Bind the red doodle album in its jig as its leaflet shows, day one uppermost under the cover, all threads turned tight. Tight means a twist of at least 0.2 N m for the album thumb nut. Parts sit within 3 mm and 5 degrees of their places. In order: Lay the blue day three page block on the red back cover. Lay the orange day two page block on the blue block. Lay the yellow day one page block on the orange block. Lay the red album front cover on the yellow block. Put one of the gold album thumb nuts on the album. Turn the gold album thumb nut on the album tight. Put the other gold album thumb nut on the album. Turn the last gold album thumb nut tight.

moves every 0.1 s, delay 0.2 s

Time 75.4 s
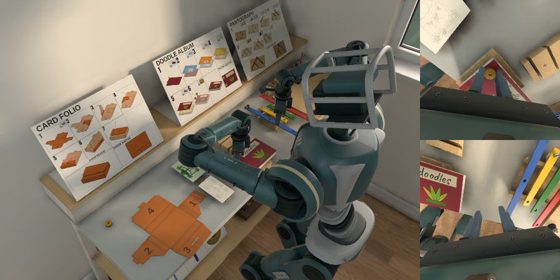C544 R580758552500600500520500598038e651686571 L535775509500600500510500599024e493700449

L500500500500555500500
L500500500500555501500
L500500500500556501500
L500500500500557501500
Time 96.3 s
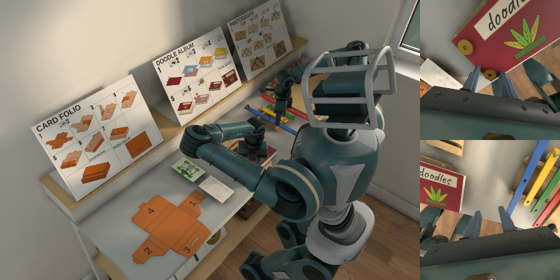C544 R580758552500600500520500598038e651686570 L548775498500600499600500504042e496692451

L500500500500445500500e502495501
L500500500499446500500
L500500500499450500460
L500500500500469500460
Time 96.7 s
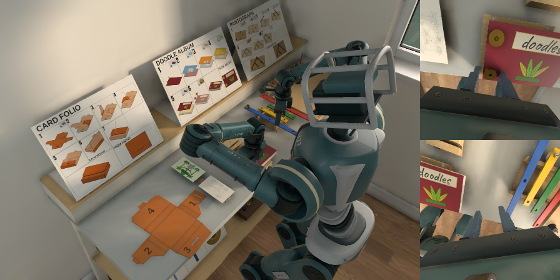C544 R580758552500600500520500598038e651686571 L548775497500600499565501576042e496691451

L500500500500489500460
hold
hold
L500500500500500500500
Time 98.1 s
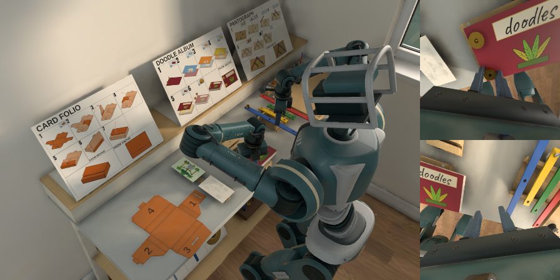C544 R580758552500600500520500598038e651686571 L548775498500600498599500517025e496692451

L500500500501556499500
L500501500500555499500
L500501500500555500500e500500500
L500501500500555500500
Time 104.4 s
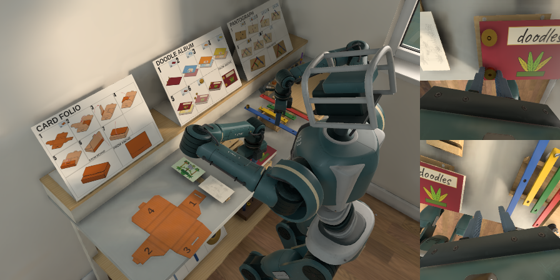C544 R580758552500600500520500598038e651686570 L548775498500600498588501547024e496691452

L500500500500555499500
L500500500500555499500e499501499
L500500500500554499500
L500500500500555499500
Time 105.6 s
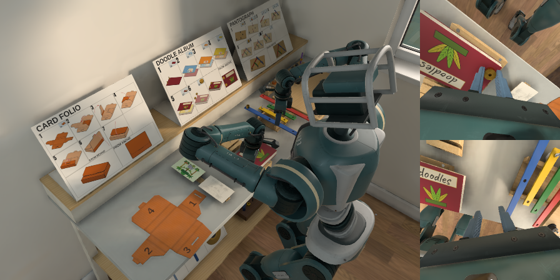C544 R580758552500600500520500598038e651686571 L547775498500600499456499410024e495694451

L500501499500556499500
L500501499500555500500
L500501499500555500500
L500501499500555500500
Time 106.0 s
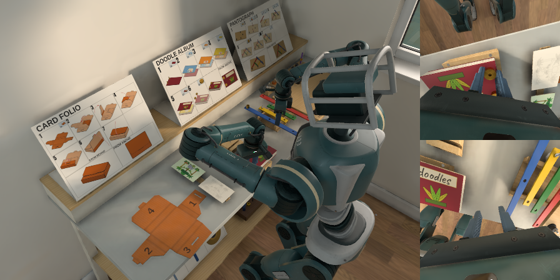C544 R580758552500600500520500598038e651686570 L548775498500600499404500472024e495694451

L500501499500552500500
L500501499500533500500
hold
hold
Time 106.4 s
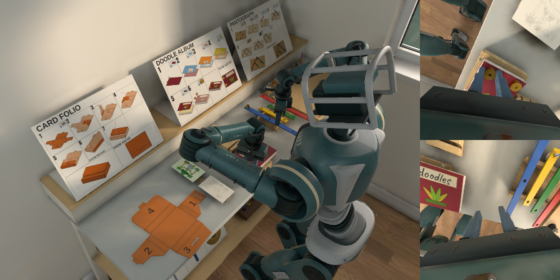C544 R580758552500600500520500598038e651686570 L548775498500600499414501551024e494695451

hold
L500500499500500500510
L500500499500500500509
hold
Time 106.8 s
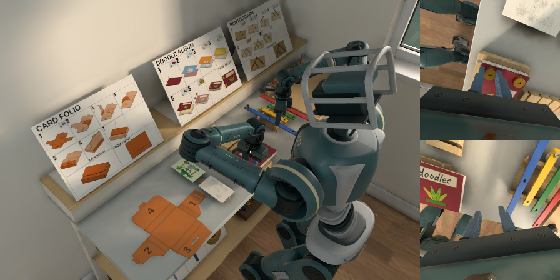C544 R580758552500600500520500598038e651686570 L548775498500600499420501560024e494696451

L500500501
L500500501500487500509e501497501
L500500500500465500500
L500500500500450500500
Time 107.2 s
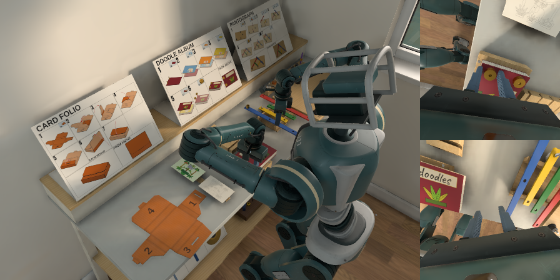C544 R580758552500600500520500598038e651686570 L548775498500600499418501558035e494696450

L500500500500446500500e500498500
L500500500500445500500
L500500500500445500500
L500500500500445500500
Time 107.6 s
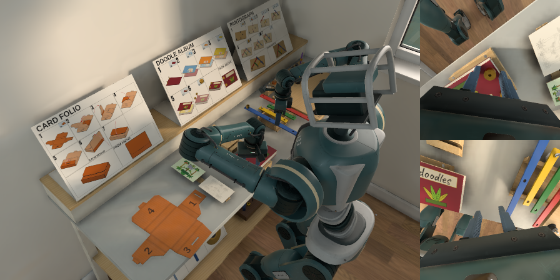C544 R580758552500600500520500598038e651686570 L548775498500600499401500488042e495695451

L500500500500445500500e501498501
L500500500500444500500
L500500500500445500500
L500500500499446500500e501498501
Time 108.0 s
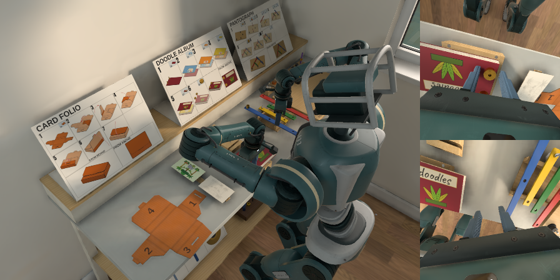C544 R580758552500600500520500598038e651685571 L548775498500600499443499418042e495694451

L500499500499445500500
L500499500500445500500
L500500500500445501500e501498501
L500501500500444501500
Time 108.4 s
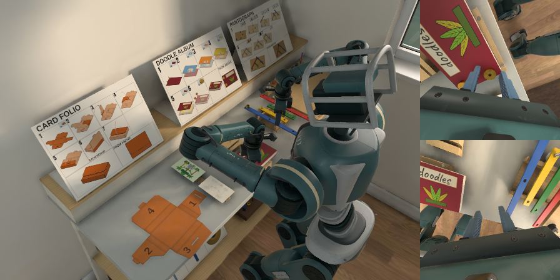C544 R580758552500600500520500598038e651685571 L548775498500600498521498402042e495694451

L500500500500444500500e501496500
L500499500500445500500
L500499500500445500500
L500500500500445500500
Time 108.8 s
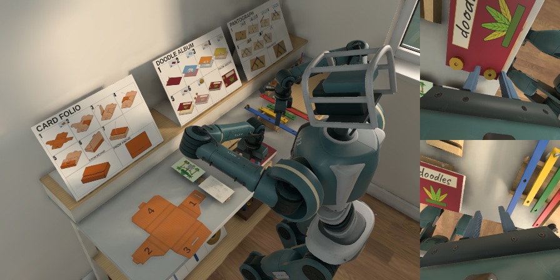C544 R580758552500600500520500598038e651685571 L547775498500600499587499451042e495693451

L500501500500445500500
L500501500500445501500e502496502
L500500500499445501500
L500499500499445500500
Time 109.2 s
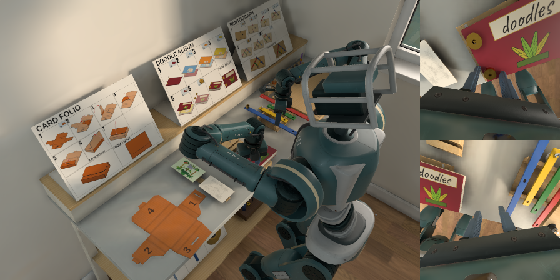C544 R580758552500600500520500598038e651686571 L548775498501600499595500532042e495692451

L500500500500445500500e501496500
L500500500500458500460
L500500500500480500460
L500500500500495500464
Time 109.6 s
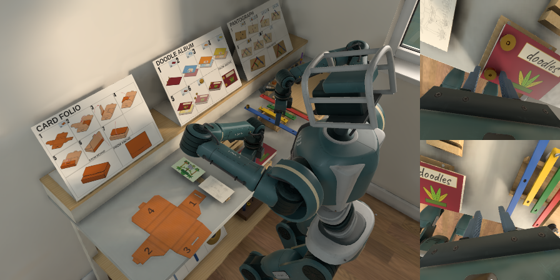C544 R580758552500600500520500598038e651686571 L547775498501600499542501591041e496691451

hold
hold
hold
hold
hold
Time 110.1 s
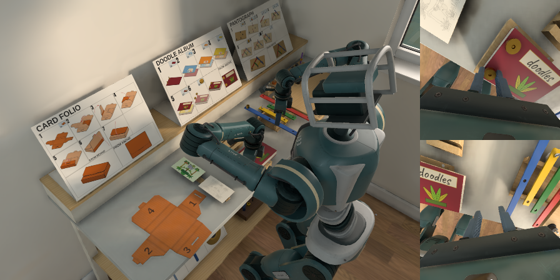C544 R580758552500600500520500598038e651686571 L547775498501600499533501594025e496690451

L500500500500523500500
L500500500500546500500
L500500500500554500500
L500500500500555500500
L500500499500555500500e500500500
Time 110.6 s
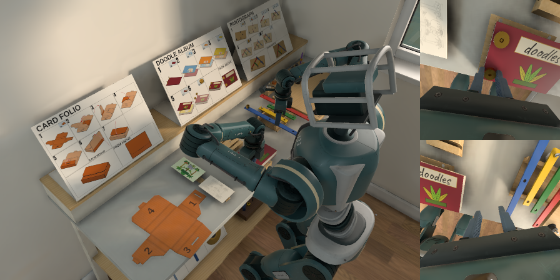C544 R580758552500600500520500598038e651686570 L548775498500600499570501571025e496691451

L500500499500556500500
L500500499500555499500
L500500499500555499500
L500500499500555499500e499501499
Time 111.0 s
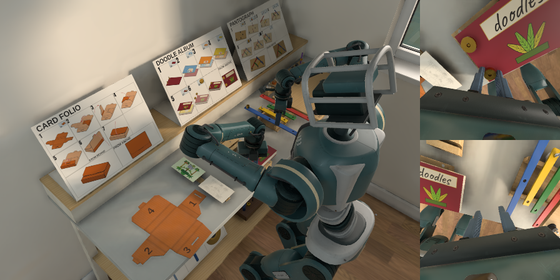C544 R580758552500600500520500598038e651686571 L548775498500600498600500495025e496692451

L500500499500555499500
L500500500500556499500
L500500500500555499500
L500500500500555500500e500500500
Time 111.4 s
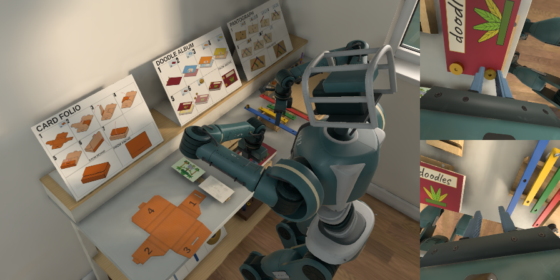C544 R580758552500600500520500598038e651685571 L548775498500600499563499422025e495693451

L500500500500555500500
L500500500500555500500
L500500500500555500500
L500500500500555499500e500501500
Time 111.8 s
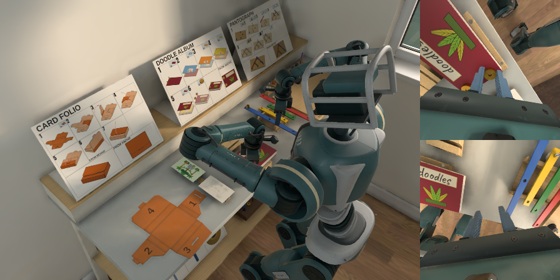C544 R580758552500600500520500598038e651686571 L548775498500600499485499401025e495694451

L500501500500556499500
L500501500500556500500
L500501500500555500500
L500501500500555499500e500498499
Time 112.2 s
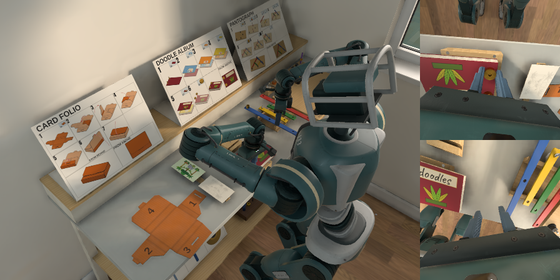C544 R580758552500600500520500598038e651685571 L548775498500600499416499445025e495694451

L500501500500556499500
L500501500500555500500
L500501500500551500500
L500501500500532500500
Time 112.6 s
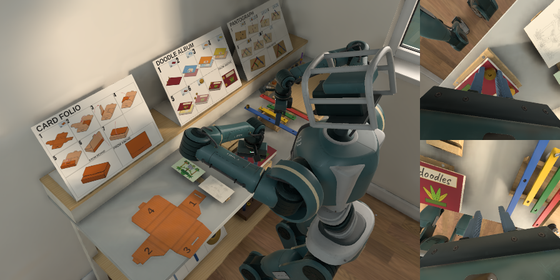C544 R580758552500600500520500598038e651686570 L548775498500600498403501525025e495694451

hold
L500500500500502500500
hold
hold
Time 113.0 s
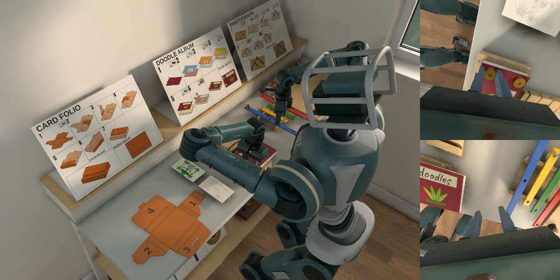C544 R580758552500600500520500598038e651686570 L548775498500600498420501560025e495695451

L500500500500500499510
L500500500500500500508
hold
hold
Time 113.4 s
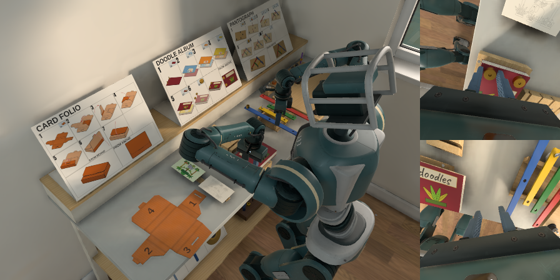C544 R580758552500600500520500598038e651686570 L547775498501600498420501560035e495695451

L500500500500496500509
L500500500500477500500
L500500500500456500500
L500500500500446500500e500497500
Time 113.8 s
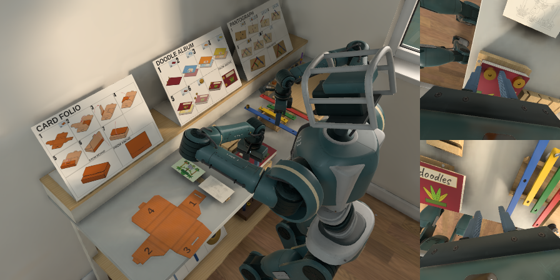C544 R580758552500600500520500598038e651686570 L548775498500600498416501555042e495695451

L500500500500445500500
L500500500500445500500
L500500500500445500500
L500500500500445500500e501496500
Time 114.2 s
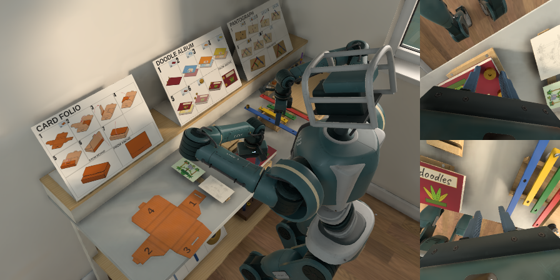C544 R580758552500600500520500598038e651685571 L548775498500600499402500478042e495694451

L500500500500445500500
L500500500500444501500
L500499500500444500500
L500500500500445500500
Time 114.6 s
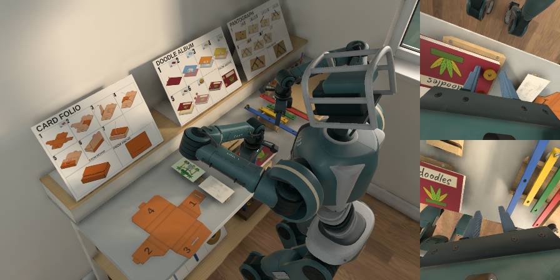C544 R580758552500600500520500598038e651686570 L548775498500600499451499413042e495694451

L500500500500445500500e501497501
L500500500499445500500
L500500500500445500500
L500500500500445500500
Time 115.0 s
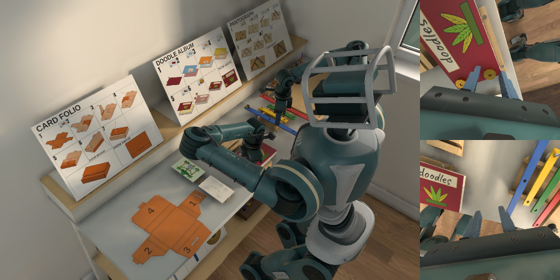C544 R580758552500600500520500598038e651686570 L548775498500600499532499405042e495693451

L500500500500445500500e502495501
L500500500500445500500
L500500500500444501500
L500500500499445501500
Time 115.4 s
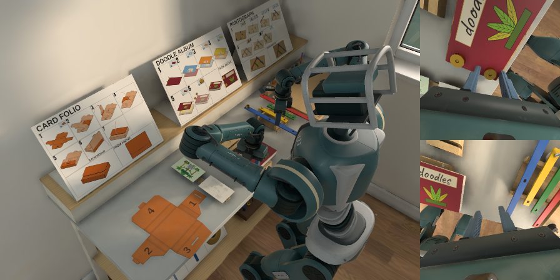C544 R580758552500600500520500598038e651686571 L547775498501600499592499460042e495692451

L500500500499446500500
L500500500500445500500
L500500500500445500500e501495500
L500500500500445501500
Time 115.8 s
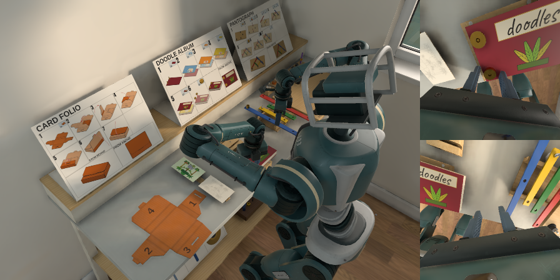C544 R580758552500600500520500598038e651686570 L548775498501600498591500541042e496692451

L500500500500448501460
L500500500500468500460
L500500500500489500464
hold
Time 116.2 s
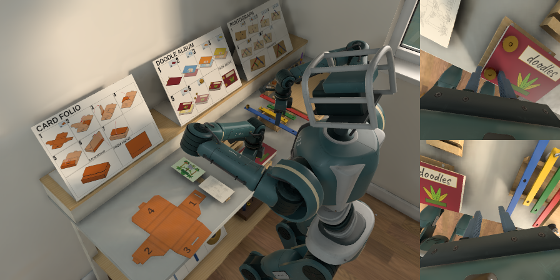C544 R580758552500600500520500598038e651686570 L548775498500600499537501593031e496690452

hold
hold
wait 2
L500500500500523500500
L500500500500547499500
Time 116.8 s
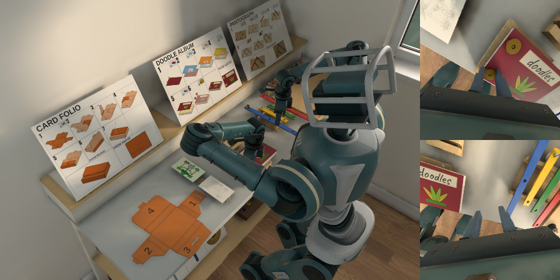C544 R580758552500600500520500598038e651686570 L547775498500600499533501594025e496690452

L500500500500556499500
L500500500500556500500
L500500500500555500500e500499500
L500500499500556500500
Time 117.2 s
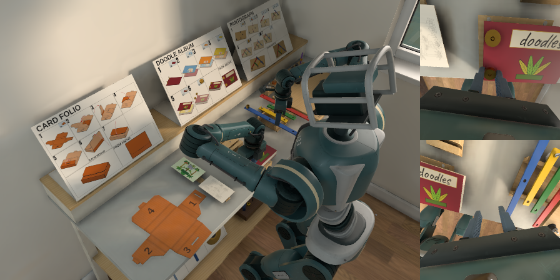C544 R580758552500600500520500598038e651686571 L548775498500600498584500554025e496692451

L500500499500556500500
L500500499500556499500
L500500500500555499500
L500500500500555499500e500500500
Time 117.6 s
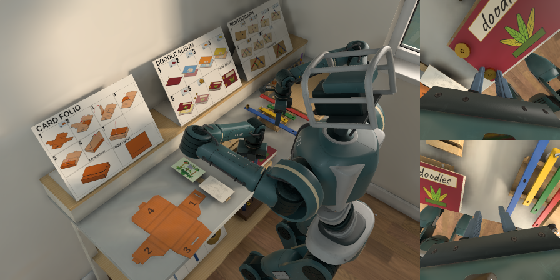C544 R580758552500600500520500598038e651686570 L548775498500600499596500472025e496692451

L500500500500556499500
L500500500500556499500
L500500500500556499500
L500500500500556500500
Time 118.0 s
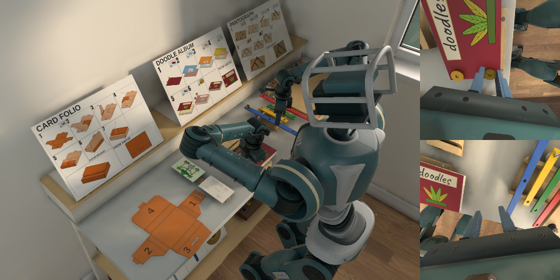C544 R580758552500600500520500598038e651686570 L548775498500600499544499410025e495693451

L500500500500556500500e500499500
L500500500500556500500
L500500500500556500500
L500500500500556500500
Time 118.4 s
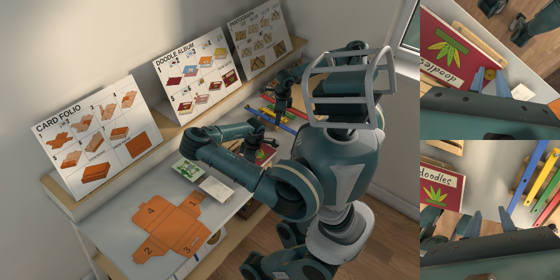C544 R580758552500600500520500598038e651686571 L548775498500600499461499408025e495694451

L500500500500555499500
L500500500500552499500e500500500
L500500500500533500500
hold
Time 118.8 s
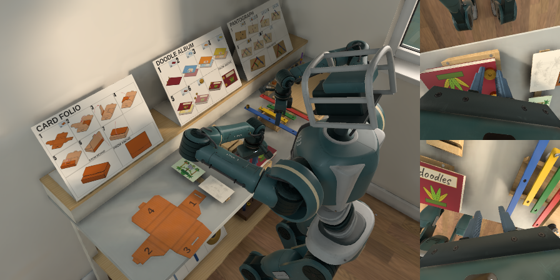C544 R580758552500600500520500598038e651686570 L548775498500600498406500467025e495695451

hold
L500500500500501500500
hold
L500500500500504500500
L500500500500522500500
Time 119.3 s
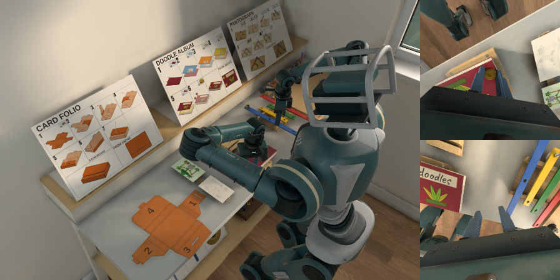C544 R580758552500600500520500598038e651685571 L548775498500600499401500485024e495694451

L500500500500542500500
L500500500500551499500
L500500500500549499500
L500500500500531500500e501499501
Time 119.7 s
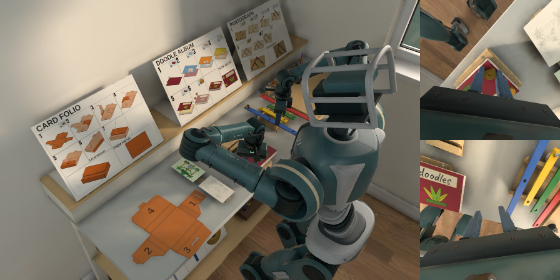C544 R580758552500600500520500598038e651685571 L548775498500600498404501526026e495695451

hold
hold
hold
L500500500500500500514
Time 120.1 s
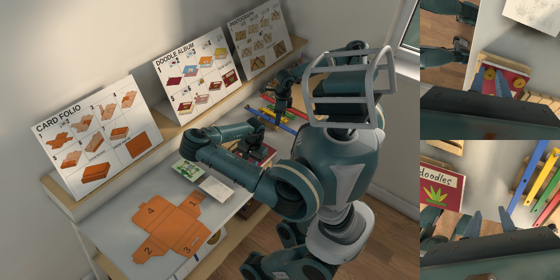C544 R580758552500600500520500598038e651686571 L548775498500600498420501560024e495695451

hold
hold
hold
L500493500
L500480500
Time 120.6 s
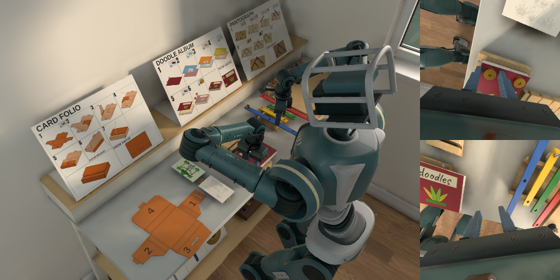C544 R580758552500600500520500598038e651686571 L548775498500600498420501560038e495695451

L494471496500498500500
L484468489500494500500
L475471482500491500500e487483465
L468477476500488500500e486485457
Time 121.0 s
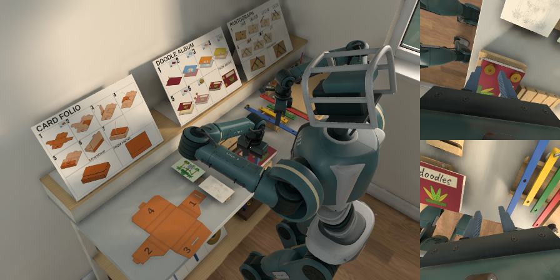C544 R580758552500600500520500598038e651686571 L547768497500600498419501559038e494691448

L464481473500486500500e487489451
L463482473500486500500
L463482474499486500500
L463482474499486500500
